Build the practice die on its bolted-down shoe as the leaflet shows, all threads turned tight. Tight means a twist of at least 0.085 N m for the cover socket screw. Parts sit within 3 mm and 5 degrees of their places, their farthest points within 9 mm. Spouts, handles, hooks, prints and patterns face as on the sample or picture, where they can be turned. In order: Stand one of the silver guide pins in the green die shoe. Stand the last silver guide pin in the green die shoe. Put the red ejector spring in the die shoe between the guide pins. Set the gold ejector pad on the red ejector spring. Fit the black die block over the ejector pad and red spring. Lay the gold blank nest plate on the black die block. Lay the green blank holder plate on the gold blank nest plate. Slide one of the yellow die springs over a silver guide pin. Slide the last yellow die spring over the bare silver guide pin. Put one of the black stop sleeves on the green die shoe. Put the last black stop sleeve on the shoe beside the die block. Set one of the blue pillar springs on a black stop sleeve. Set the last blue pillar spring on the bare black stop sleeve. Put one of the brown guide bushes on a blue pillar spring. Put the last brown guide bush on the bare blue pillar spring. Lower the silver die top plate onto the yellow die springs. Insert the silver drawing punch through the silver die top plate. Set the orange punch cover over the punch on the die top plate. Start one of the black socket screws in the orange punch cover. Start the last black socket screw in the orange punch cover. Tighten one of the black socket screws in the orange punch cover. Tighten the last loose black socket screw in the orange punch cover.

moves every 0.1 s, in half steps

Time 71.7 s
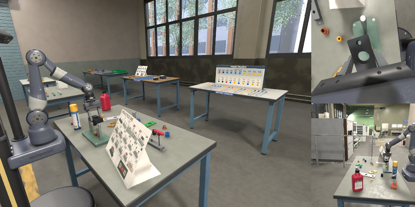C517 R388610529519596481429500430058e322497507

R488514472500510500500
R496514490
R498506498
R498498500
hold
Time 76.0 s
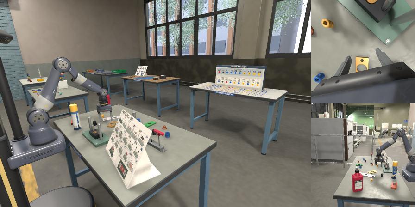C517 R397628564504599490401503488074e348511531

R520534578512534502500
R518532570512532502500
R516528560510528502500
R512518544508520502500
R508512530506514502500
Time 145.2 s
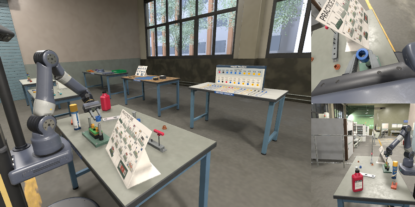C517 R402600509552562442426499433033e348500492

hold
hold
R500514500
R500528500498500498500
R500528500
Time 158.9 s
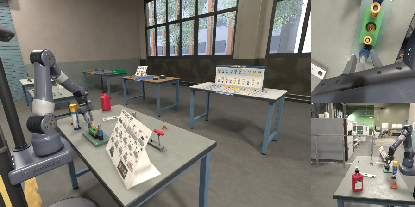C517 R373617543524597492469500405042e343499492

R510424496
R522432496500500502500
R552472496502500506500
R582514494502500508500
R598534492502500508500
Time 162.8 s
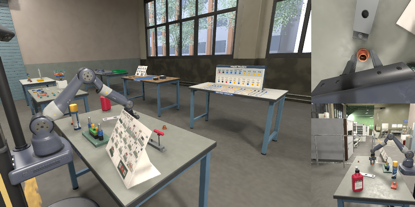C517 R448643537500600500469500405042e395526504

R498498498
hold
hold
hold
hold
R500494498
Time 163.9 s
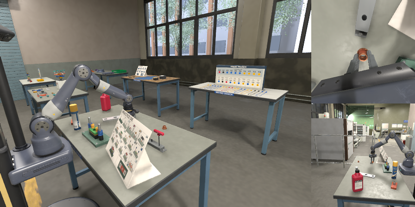C517 R448630536500600500469500405025e390520501

R474404484
R456410472
R440428464
R424444456
R416458450
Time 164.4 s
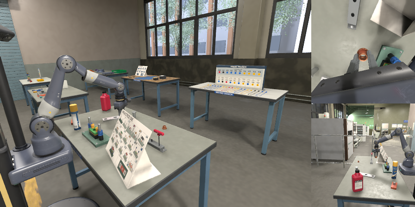C517 R435608529500600500469500405025e372506491

R414468448
R414474448
R412474448
R414476450
R424480454
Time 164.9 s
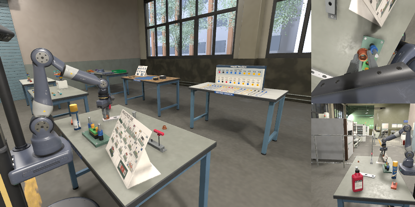C517 R411601515500600500469500405025e350497477

R438488462
R460504476
R478518488
R492518496
R498510498
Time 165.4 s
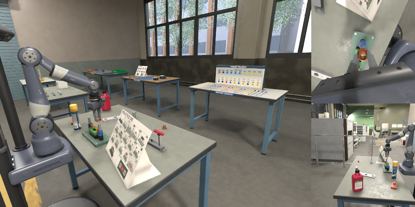C517 R401602510500600500469500405025e342496472

hold
hold
R502500500
hold
R500502500
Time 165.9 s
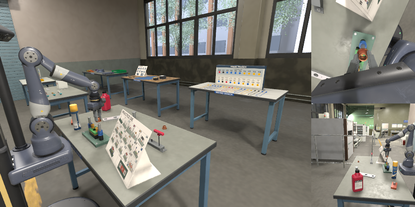C517 R401603510500600500469500405025e342496472

R500514500
R502526500
R502524500
R502520500
R500530498
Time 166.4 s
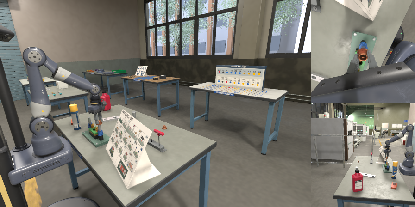C517 R401609510500600500469500405026e346497474

R500544498
R500550500
R500546498
R502532498
R502518500
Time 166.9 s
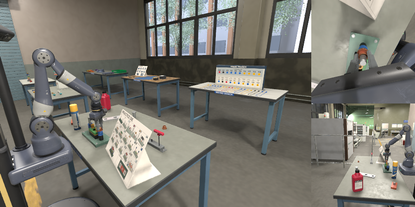C517 R401620510499600500469500405025e353498479

hold
hold
hold
R500500498500500500510
hold
hold
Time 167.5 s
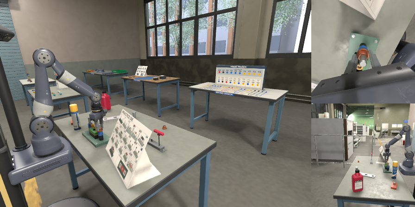C517 R401620510500600500469500405035e354498479

hold
R500496500
R500474500
R502450500
R504428500500500498500
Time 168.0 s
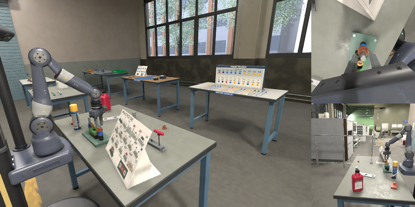C517 R402613510500600500469500405035e350497477

R514420504
R546438518498498492500
R580468532496496486505
R596502540496494484500
R600524540498494482500
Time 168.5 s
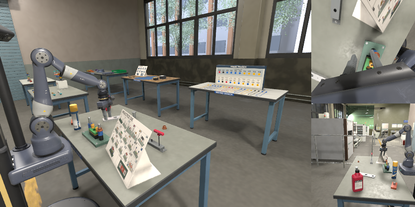C517 R419604517510599497473500404040e352498478

R604532540498494482500
R602532540496494482500
R604532542496492480500
R602530542498492480500
R602530540498494480500
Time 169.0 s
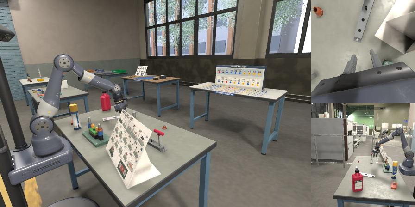C517 R447612528527596496479501402040e371506491

R600530540498494480500
R604532542498494480500
R602530540498494482500
R602530540498492480500
R602530540496492480500
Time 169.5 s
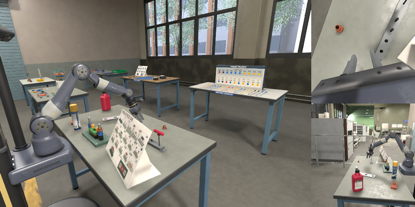C517 R475621539543590495486501401040e388520502

R602528540496494480500
R602528542498494480500
R600528540498494480500
R600528540498492482500
R592526536498492482500
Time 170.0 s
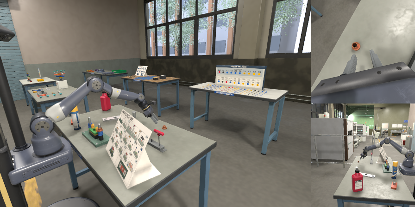C517 R503629551557582495492500400040e403541511

R578522532498494484500
R558516524498496488500
R540510516500498492500
R524504508500498494500
R512502504
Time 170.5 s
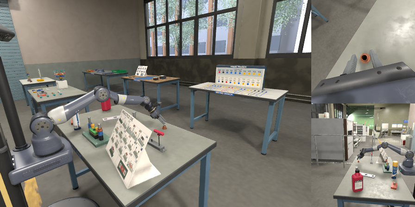C517 R515632555564577496495499400040e410558515

hold
R500500500
hold
hold
R496514498
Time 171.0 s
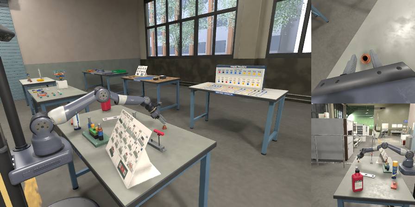C517 R515633556564577496495499400040e410559515

R496530498502500498500
R496538498
R498532500
R498522500
R498512498
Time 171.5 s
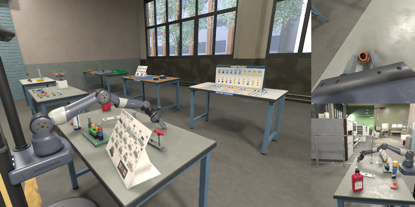C517 R515641556564576496495500400040e411563516

hold
hold
R500498500500500500477
hold
hold
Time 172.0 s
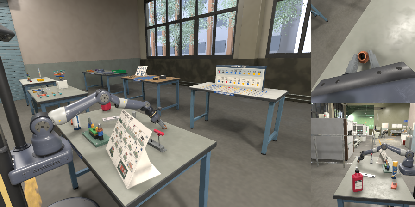C517 R515642556564576496495500400026e411563516

R498498498
hold
hold
R498494498
R498474498
R498448500
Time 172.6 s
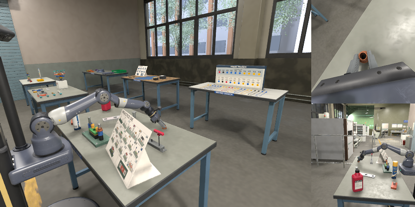C517 R515640556564576496495500400026e411561516

R492428498
R480420496
R446436494
R410456492
R392470488
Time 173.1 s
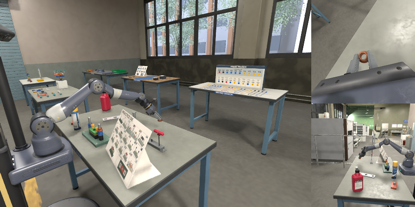C517 R503623555565576497495500400026e402542514

R392476488
R392480488
R392478488
R394478488
R392478488
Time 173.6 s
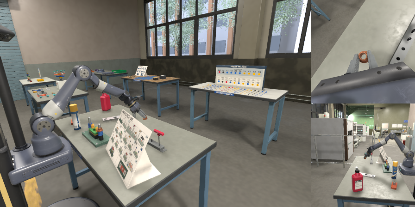C517 R474617552565576497495500400026e384521510

R390478488
R390478488
R394478488
R392478488
R392478488
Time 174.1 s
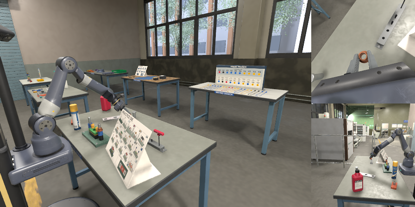C517 R445611550565576497495500400026e366509504

R390478488
R392478490
R394478490
R392478488
R392478488
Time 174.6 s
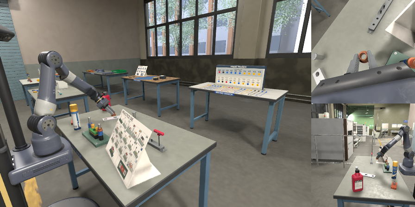C517 R415605547565576497495500400026e350501494

R392478490
R392478490
R392478490
R394478490
R402482492
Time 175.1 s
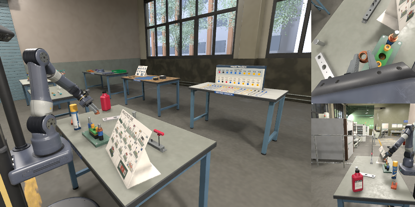C517 R386599544565576497495500400026e339497484

R416490492
R444504496
R468518498
R486520500
R496512500
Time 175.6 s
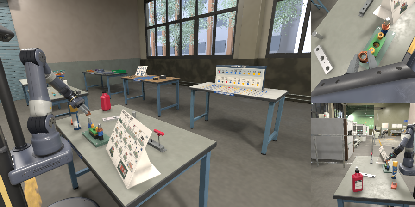C517 R372601543565576496495500400026e336497484

R500504500
hold
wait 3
R502500498
R504500498
hold
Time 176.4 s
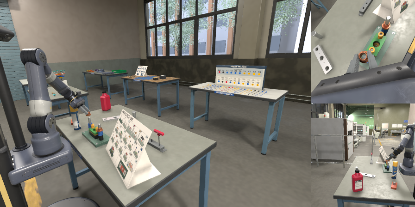C517 R373602543565576496495500400026e336498484

hold
hold
R500512500
R500524502500498500500
R502524502
R502520498500500502500
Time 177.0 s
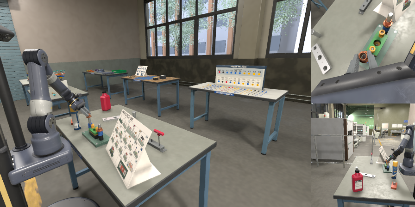C517 R373606544565576497496499400026e336498488

R500530498
R500544498
R500548498
R500544498
R500530498
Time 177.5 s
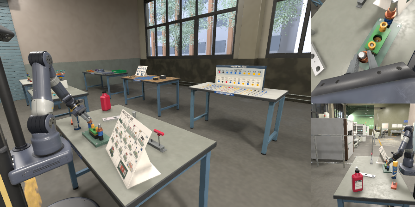C517 R373617543564577496495499400026e336501498

R500516498
hold
hold
hold
R500500498500500500510
R500500498500500500509
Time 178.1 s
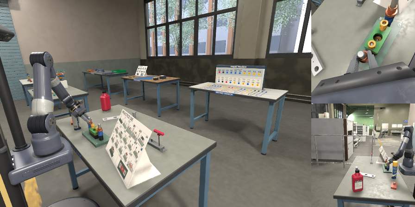C517 R373619543564576497495499400031e336502500

hold
hold
R502494500
R502476498
R502454498
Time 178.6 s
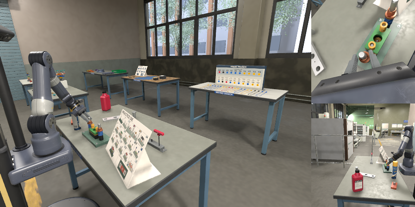C517 R373615543564577497495499400035e336501498

R502434500
R504426508498498502500
R512444534498494510500
R524472564496490516539
R532506584496486520500
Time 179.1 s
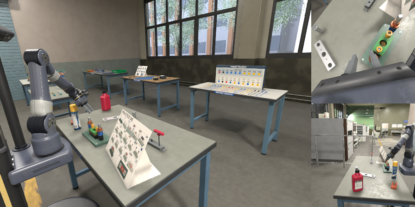C517 R376602553557582498501497400041e338498489

R532532588496484522500
R530544586496484522500
R530546588496486522500
R530546588496486522500
R532546588496484524500
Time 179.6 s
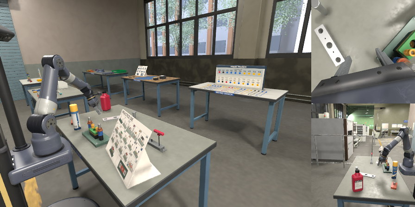C517 R385614578539592501516494401074e346506510

R532544586498484524500
R530544584498484522500
R528544584498484522500
R528542584496484522500
R530542586496484524500
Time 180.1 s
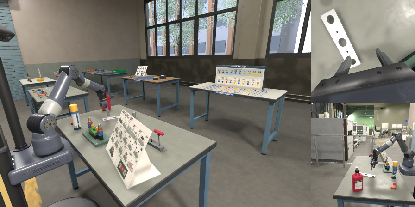C517 R393626601518598501531495405074e357523530

R528542582498486524500
R526536572498488520500
R520528560498488516500
R514520542500492510500
R510514528500496508500
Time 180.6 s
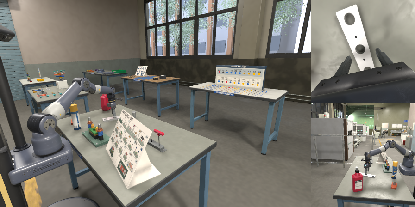C517 R399635618502600499541499409074e367546544

R506506518500496504500
R504502508500498502500
R502498502
hold
hold
hold
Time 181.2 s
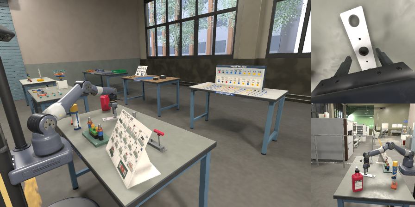C517 R400636620500600499542499409074e369551546

hold
hold
R498496496
hold
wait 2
R502514496
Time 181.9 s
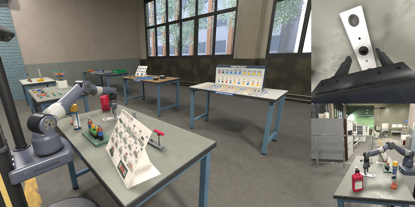C517 R400636620500600499542499409074e368550546

R506530496
R504536496
R502530496502502500500
R500520496
R500510498
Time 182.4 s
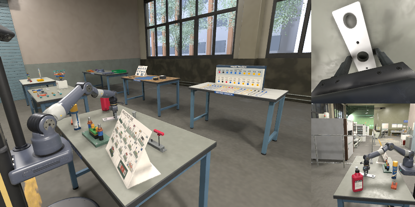C517 R400644620500600500541500409074e369554547

hold
R500500498
R500498498500500500475
hold
hold
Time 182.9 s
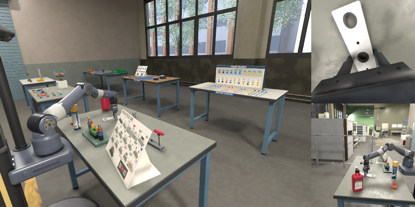C517 R400645620500600500541500409060e370554547

hold
hold
hold
R500494496
R500474496
R500448498
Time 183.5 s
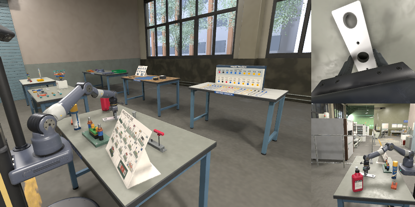C517 R400644619500600499541499409058e369553547

R500424494
R498414484500504500500
R494428452500518500500
R490446422500530500500
R488460406500534500500
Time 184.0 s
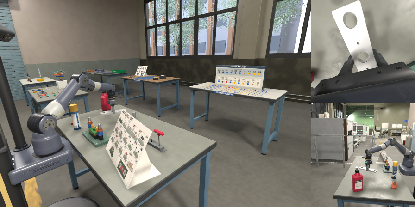C517 R399626610500600500529500404058e367536538

R486464404500536500500
R486466402500538502500
R486466402500536502500
R488468404498536500500
R488466402498536500500
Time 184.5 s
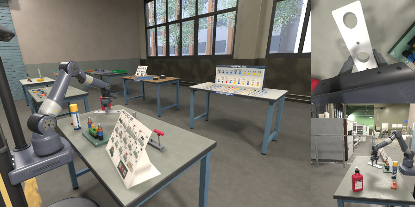C517 R395618584500600500495500400058e362516519

R488466402500536500500
R486466402500536500500
R486468402498536500500
R488468404498536500500
R488468404500536500500
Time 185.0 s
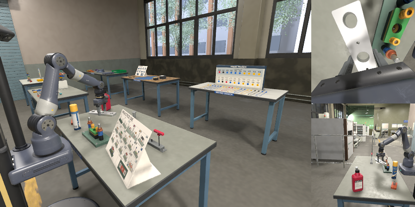C517 R391610558500600500461500408058e355503498

R486466404500536502500
R486468404500536502500
R488470406498536500500
R490472414498532500500
R492480428500526500500
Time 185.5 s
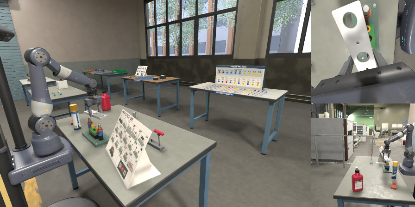C517 R388602533500600500433500426058e344497477

R494498452500518500500
R498514474498510500500
R502514490498504500500
R500508496
hold
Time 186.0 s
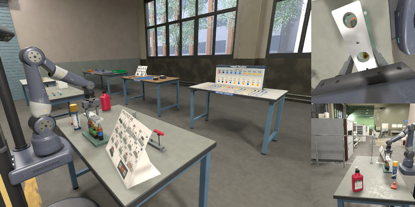C517 R387605526500600499426499433058e342496474

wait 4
R502498500
hold
hold
R500496500
hold
R500498500
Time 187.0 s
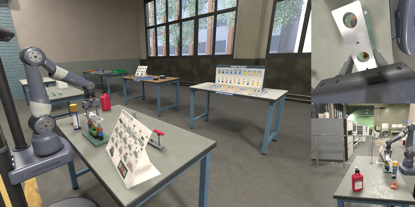C517 R387605526500600500426500433058e342496474

R498510500502502500500
R498520502
R498520500
R500516498
R500524498
